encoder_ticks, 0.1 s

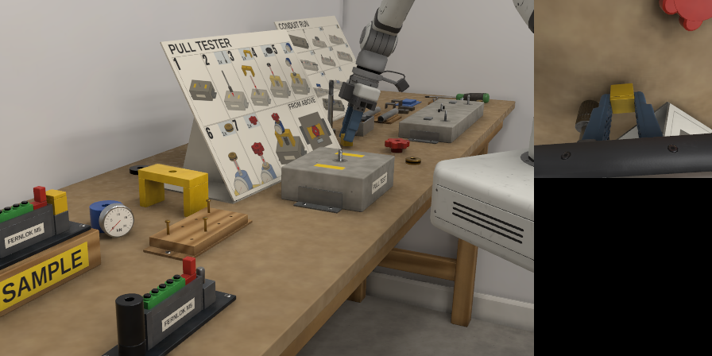R joints 5 49 91 27 40 -99, 667 6 29, 8 28 -96, -96 28 0, 24. Torso joints 498. Camera -588 860 362, 85 -44 -28, -46 -89 0
2110,2603,3088,2350,2500,916,24,498

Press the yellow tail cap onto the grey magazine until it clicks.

2120,2562,3094,2330,2542,909,1,498
